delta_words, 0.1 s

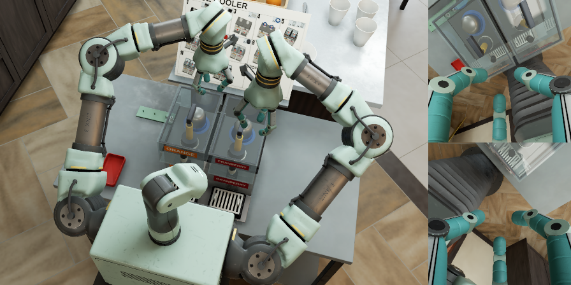R 149 938 671, -6 99 -14, 100 7 3, 39, tips 0 -30 147, 23 13 147, -23 13 147. L 26 959 817, 0 100 0, 97 0 -25, 39, tips 0 30 147, 23 -13 147, -23 -13 147. Base. Camera 1512, 3 84 54, 100 -4 0

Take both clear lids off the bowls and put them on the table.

R left 2 down 21 away 55 tipaway 3 cw 6 tipright 2 close 8t500503500i499499500m501499500 L left 26 down 9 away 22 tipaway 0 close 8t500497500i499501500m501501500 B500500500
